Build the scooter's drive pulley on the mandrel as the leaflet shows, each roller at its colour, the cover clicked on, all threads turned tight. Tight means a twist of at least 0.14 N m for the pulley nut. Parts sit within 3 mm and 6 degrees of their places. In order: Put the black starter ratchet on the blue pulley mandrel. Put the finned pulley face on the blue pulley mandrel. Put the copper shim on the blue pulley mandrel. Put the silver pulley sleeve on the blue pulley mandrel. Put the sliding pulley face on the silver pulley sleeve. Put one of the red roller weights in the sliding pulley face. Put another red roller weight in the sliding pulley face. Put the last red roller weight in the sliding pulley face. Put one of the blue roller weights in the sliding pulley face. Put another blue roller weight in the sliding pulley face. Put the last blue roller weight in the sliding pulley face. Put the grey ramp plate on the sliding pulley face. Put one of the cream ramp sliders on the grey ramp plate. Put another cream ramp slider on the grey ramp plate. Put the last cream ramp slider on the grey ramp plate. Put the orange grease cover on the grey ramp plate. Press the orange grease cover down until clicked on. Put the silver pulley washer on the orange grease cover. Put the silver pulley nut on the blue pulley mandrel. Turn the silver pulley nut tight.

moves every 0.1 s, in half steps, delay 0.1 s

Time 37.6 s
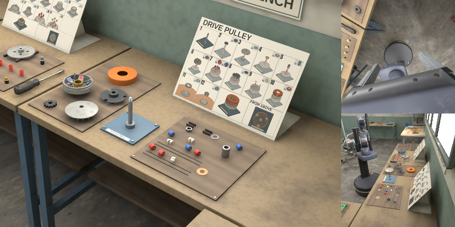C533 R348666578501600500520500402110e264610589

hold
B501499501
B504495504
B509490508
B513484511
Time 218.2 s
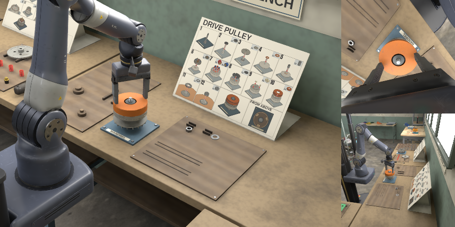C533 R476722611500600500408500460088e432613560

R554470493500494500460
R578482489500492500460
R603492484500492500460
R618498482500490500500
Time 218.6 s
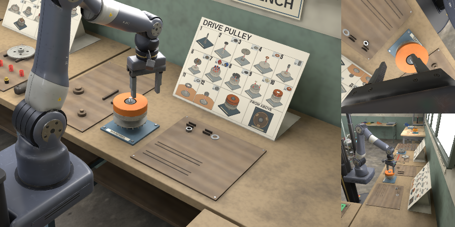C533 R493717609499600500410500456061e438615561

R628502481500490500500
R630504482499490498500
R626510481499488498500
R622518482501488498500
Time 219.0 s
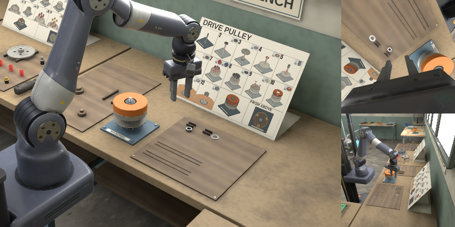C533 R521718604499600500414499448039e456622566

R613536483501490498500
R593550488501492498500
R567564492
R541574495501498498500
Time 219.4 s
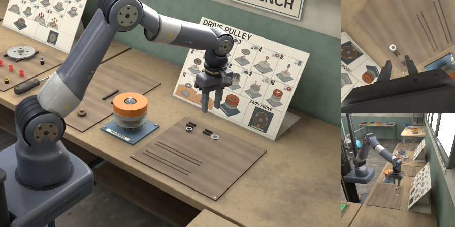C533 R542728601499600500417500444039e472633569

R518576497
R504570499
R498554501
R498536501
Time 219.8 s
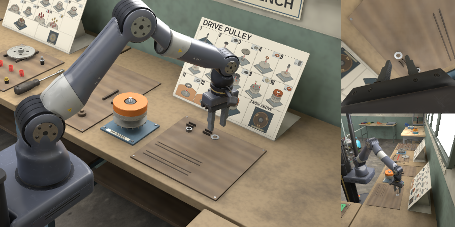C533 R545741601500600500418500443039e478639571

R498522501
R496514501
hold
hold
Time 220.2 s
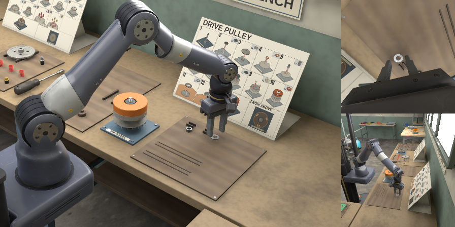C533 R544746601500600500418500443039e480641572

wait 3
R498502499
R498506499
R498510499
R498512499
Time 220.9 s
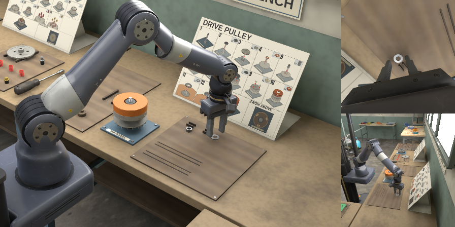C533 R544747601500600500418500443039e480641572

R498512499
R498512499
R498510499
R498510499
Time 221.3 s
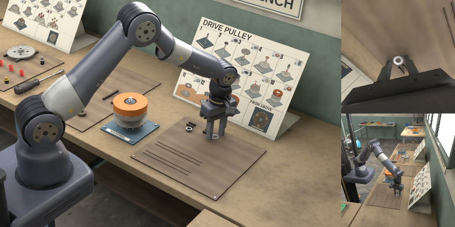C533 R544750601500600500418500443039e481642572

hold
R498500499
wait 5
R498500501498500499483
hold
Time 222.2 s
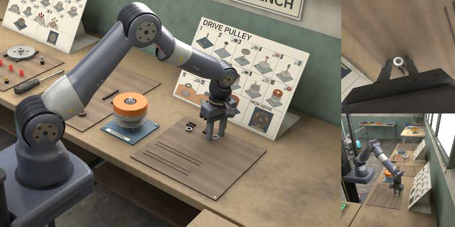C533 R545750601500600500418500443039e481642572

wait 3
R498500499500500500493
R498500499500500500504
hold
hold
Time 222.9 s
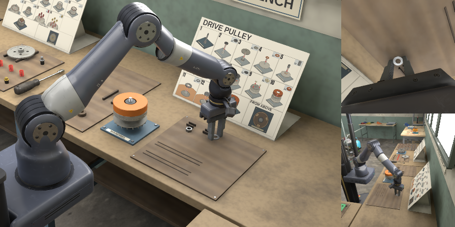C533 R545750601500600500418500443027e481643572

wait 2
R498492499
R496478499
R493448502
R484420504
R461398505
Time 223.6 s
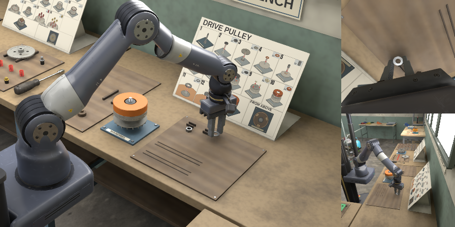C533 R544742601500600500418500443027e477637571

R435388510
R406402514
R384428518
R367458520
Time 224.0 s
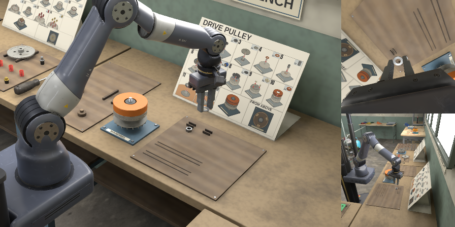C533 R528721603501600500418501443027e458623566

R360482522
R362496522
R362500522
R374502519
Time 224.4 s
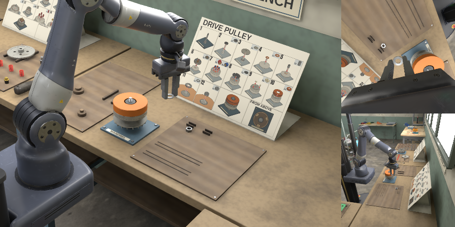C533 R502716607501600500418501443027e443616563

R387502517
R417502513
R443502510
R471502506
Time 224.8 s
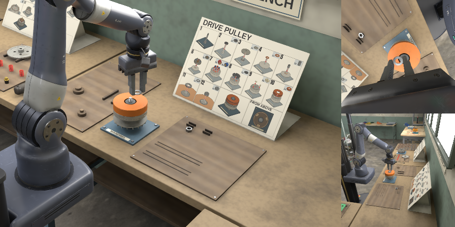C533 R477717611501600500418500443027e430612557

R489504503
R498510501
R498516501
R498516501
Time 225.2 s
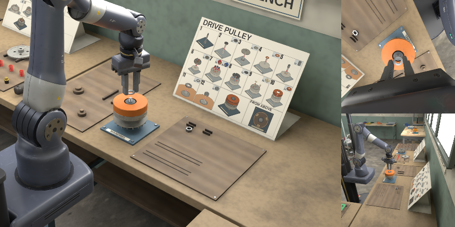C533 R475718611500600500418500443027e430612558

R498512501
R498508499
R498504499
hold
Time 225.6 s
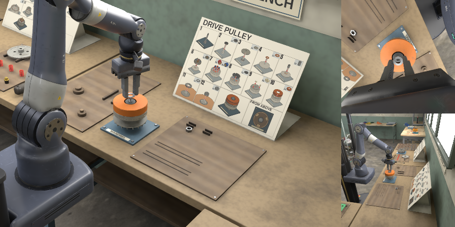C533 R475720611500600500418500443027e431613559

hold
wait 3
R498504501
R498508501
R498512501
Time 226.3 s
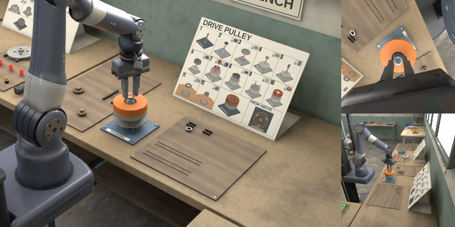C533 R475721611500600500418500443027e431613559

R498512501502500501500
R498512501
R498512499502500501500
R498512499
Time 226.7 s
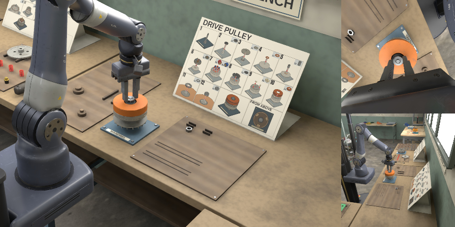C533 R475723612500600501418500443027e432613560

R498510499
R498508501
hold
hold
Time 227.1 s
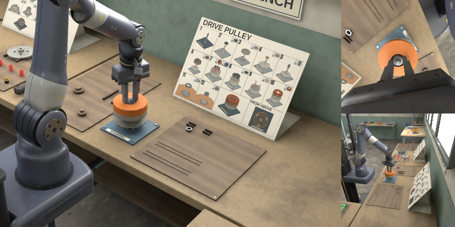C533 R475725611500600501418500443027e433613561

R498500499500500500510
R498500499500500500506
hold
hold
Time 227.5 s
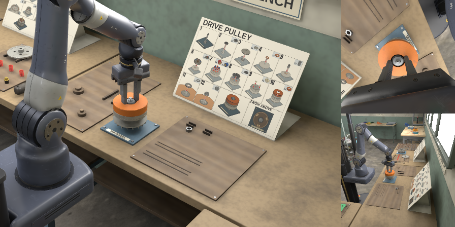C533 R475725611499600501418500443033e433613561

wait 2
R499494502
R499484502500498500500
R502468501500496500500
R506456500500488500500
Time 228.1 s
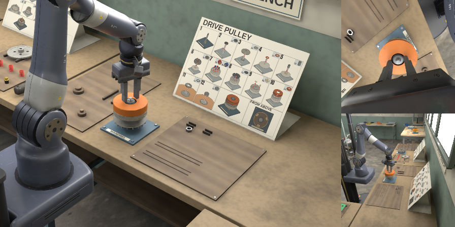C533 R475721611499600501419500442033e431613559

R518460501500472500500
R534474499500452500500
R552490499500428500500
R565498498498412499500
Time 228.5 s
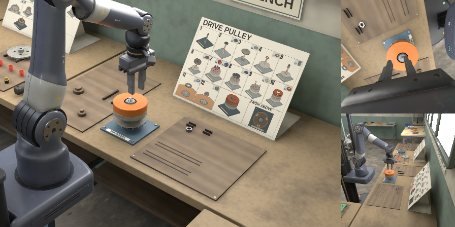C533 R483715611499600501443500418033e433613559

R573500499498400499500
R574502497500394500500
R576502495502392499500
R576500497501394498500
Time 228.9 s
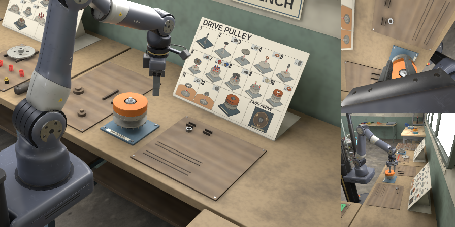C533 R497715610499600500508500400033e440615562

R576500497501394498500
R574502497500394500500
R568504497500402500500
R559512498501416498500
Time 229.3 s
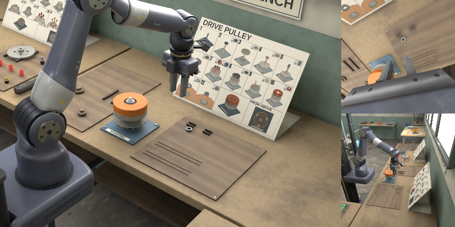C533 R516715609499600500581501442033e453621567

R544532498501436498500
R527554500501458498500
R513580500500476500500
R504596499
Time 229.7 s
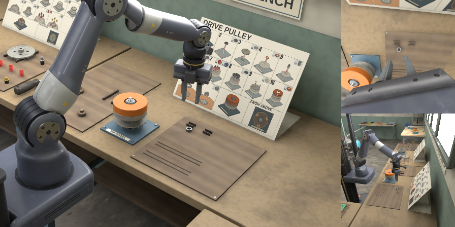C533 R523727609500600500597500474033e461626570

R498592499
R496574501501500498500
R496548501
R498524499
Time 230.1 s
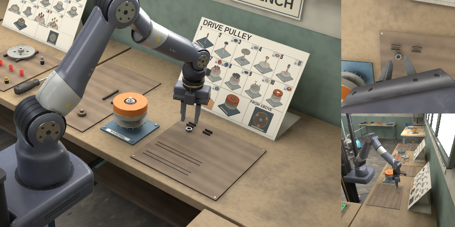C533 R523743609500600500597500475033e467631574

R498508499
hold
hold
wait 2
R498514499
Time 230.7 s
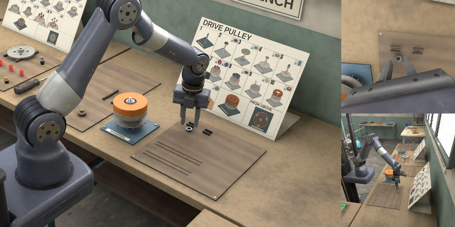C533 R523744609500600500597500474033e468632575

R498526499500502500500
R498526499
R498518499
R498510499
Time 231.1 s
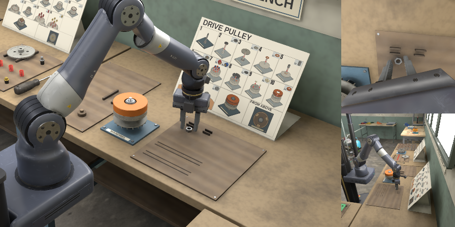C533 R523749609500600500596500474033e470634576

hold
hold
R498500501500500500480
hold
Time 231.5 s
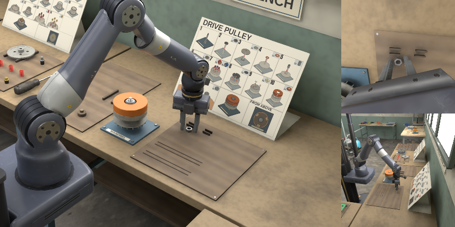C533 R524749609500600500596500474028e470634576

hold
hold
hold
R498500499501500498492
hold
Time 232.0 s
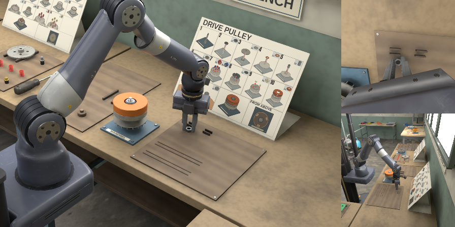C533 R523749609500600500596500474019e470634576

R498500499500500500500
hold
hold
R498498501
R498496501
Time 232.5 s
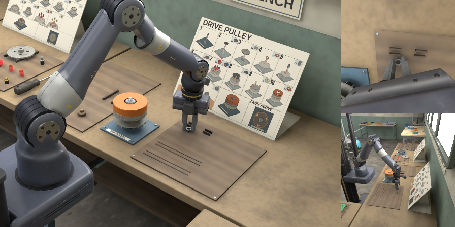C533 R523749609500600500596500474018e470634576

R498488499
R496480499500498500500
R489468501500488500500
R480460503500474500500
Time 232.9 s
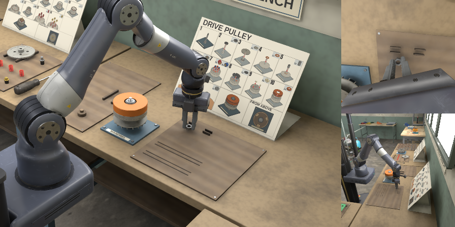C533 R523745609500600500597500477018e468632575

R466448503500454500500
R451442502500434500500
R436434504500414500500
R428434504499404502500
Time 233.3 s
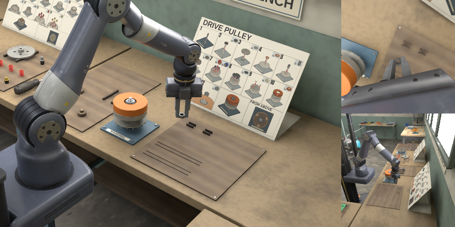C533 R515735609500600501599500515018e460626572

R426436503499398502500
R424440503500394500500
R424448505500396500500
R424456505499396502500
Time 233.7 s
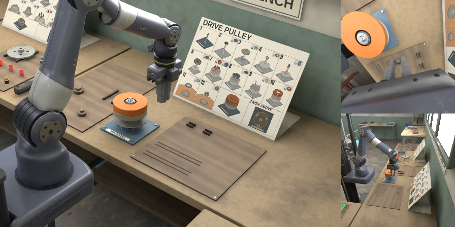C533 R497720610501600500552499585018e442616564

R426470505499396502500
R426480503500396500500
R434492504500406500500
R443498504499418502500
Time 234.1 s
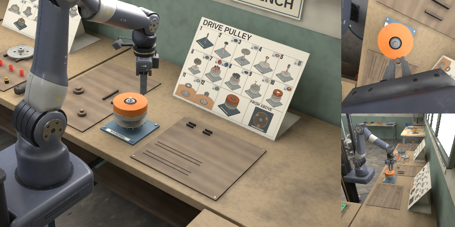C533 R482715611501600500479500598018e432613558

R457506504499442502500
R470512502501462502500
R485512502502480501500
R494510500
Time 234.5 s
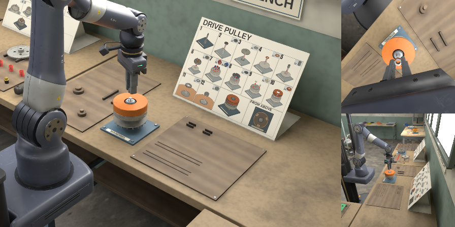C533 R475717611500600500449500586018e430612557

R498510501
R499512502500500500500
R498512501
R498510499
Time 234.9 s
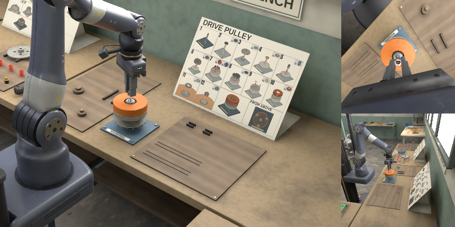C533 R475719612500600500449500586018e430612558

R498508499
hold
R498502501
hold
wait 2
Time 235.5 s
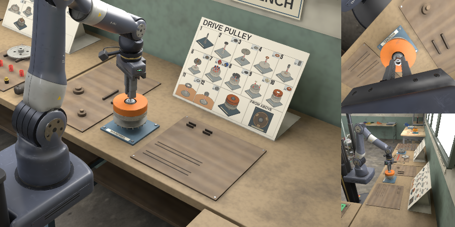C533 R475720611500600500449500586018e431613559

hold
R498504499
R498508499
R498510501
R496510501
R496512501
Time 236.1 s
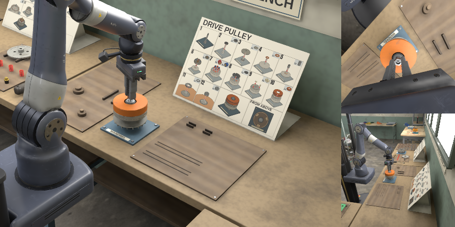C533 R475722611500600500449500586018e431613559

R498512501
R498512501
R498510501
R498500501500500500500
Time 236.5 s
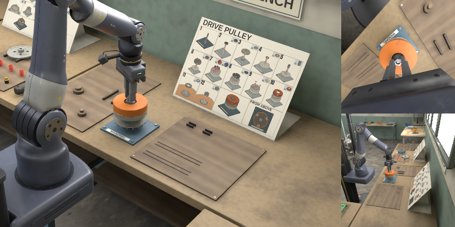C533 R475723611500600500449500586018e432613560

hold
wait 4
R498500501500548500500
R498500501500598500500
R497500503498614499500
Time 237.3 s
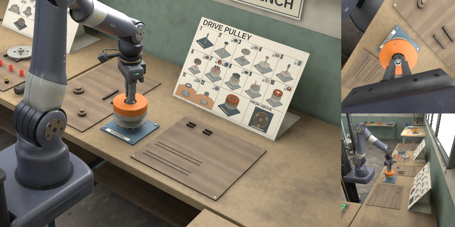C533 R475723611500600500472500596018e432613560

R497502503498616499500
R497500503500616500500
R497500503500618500500
R497502503500618500500
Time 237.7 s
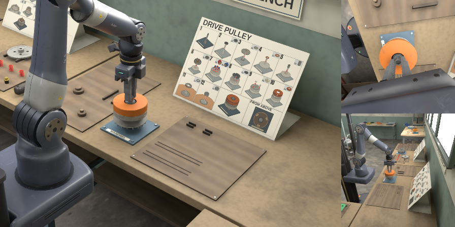C533 R475723611500600500563500577018e432613560

R499502502500618500500
R499500502500618500500
R499500502499618498500
R499500502498616499500
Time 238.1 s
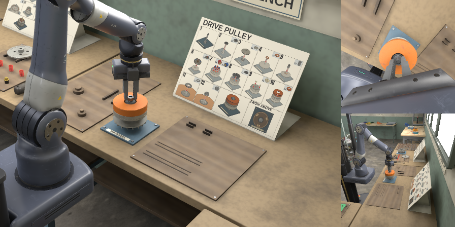C533 R475723612500600500600500500018e432613560

R499500502500618500500
R499500502501616498500
R499500502501618498500
R499500502501618498500
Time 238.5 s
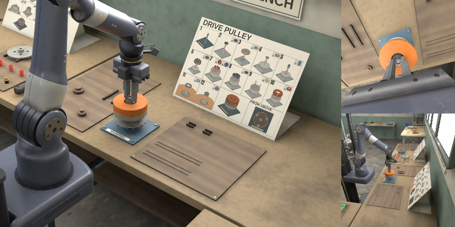C533 R475723611499600500572500431018e432613560

R499500502501618498500
R498500499498618499500
R498500499498616499500
R498500499499616498500
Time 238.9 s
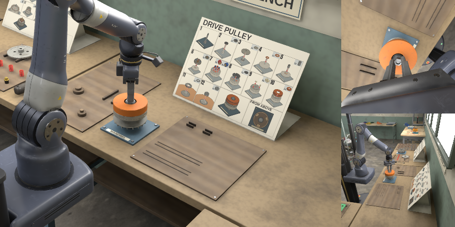C533 R475723611499600500482500402018e432613560

R498500499499616498500
R498502499498616499500
R498502499500616500500
R498502501499616498500
